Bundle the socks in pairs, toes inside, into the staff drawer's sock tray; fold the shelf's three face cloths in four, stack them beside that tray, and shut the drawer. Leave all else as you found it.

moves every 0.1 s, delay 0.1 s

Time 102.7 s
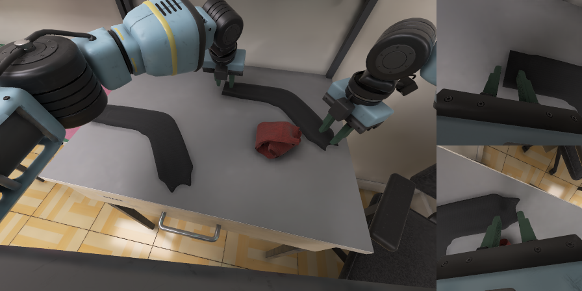C555 R570594318500600501538501408031e625531262 L507593373508593536598498481031e446542300 E505555

R500508501
R500503500 L500502501
hold
hold
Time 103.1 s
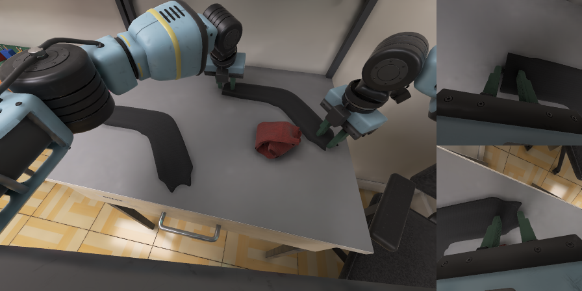C555 R571598318499600503538503408031e625533262 L508596374510593536598497481031e447544300 E505555

hold
R500502500 L500501500
R500503500 L500503501
R500504500 L500504501
R500503500500500500490 L501503501500500500494
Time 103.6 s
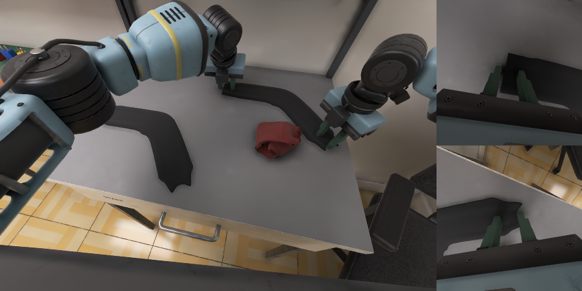C555 R571599318499600503538503408031e625533262 L508597374510593536598497481031e448544300 E505555

R499504501500500500490
R499504502500500500490 L502503500499500500488
R499504503500500500495 L502503500
R499504503500500500490 L502503500500500500491
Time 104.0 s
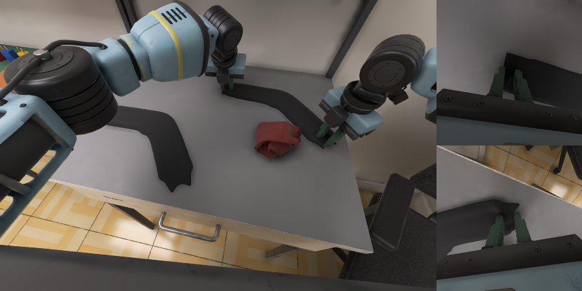C555 R570599319499600504538504408017e625534262 L509597374510593536598496481018e448544300 E505555

R500503502 L503504500500500500491
R500503502499500500496 L502504501500500501497
R500503503 L503504500
R499504503
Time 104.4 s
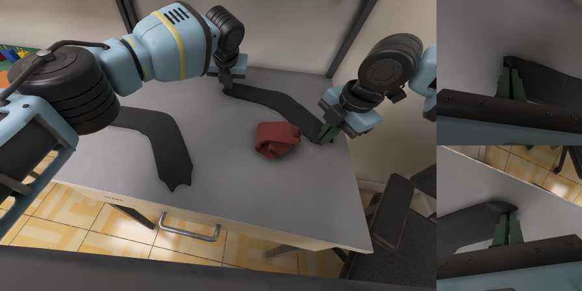C555 R570599320499600503538503408005e625534263 L510597374510593536598496481003e450544300 E505555

R499504503500500500495 L503504500
hold
R500503502 L502504500
hold
